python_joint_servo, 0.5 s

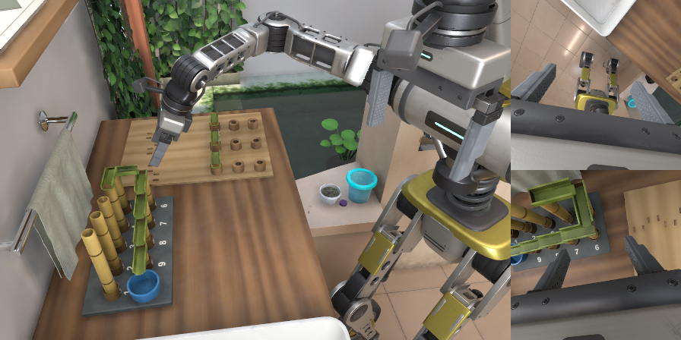R joints 112 68 -110 92 -104 71 51, 537 -437 187, 43 -20 -88, -41 -91 1, 81. L joints 160 12 -133 68 -23 105 -143, 389 109 480, 0 0 -100, 0 -100 0, 110. Torso joints 392. Base. Camera 737 333 748, -40 -66 -64, -85 53 -2
right.servo_j([1.957, 1.179, -1.926, 1.607, -1.807, 1.244, 0.885])
right.gripper.move(0.081)
left.servo_j([2.785, 0.204, -2.325, 1.179, -0.408, 1.831, -2.493])
left.gripper.move(0.110)
torso.move(0.392)
base.move(0.000, 0.000, 0.000)

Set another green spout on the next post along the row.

right.servo_j([1.940, 1.606, -1.908, 2.015, -1.941, 1.290, 0.892])
right.gripper.move(0.084)
left.servo_j([2.786, 0.204, -2.325, 1.179, -0.408, 1.830, -2.493])
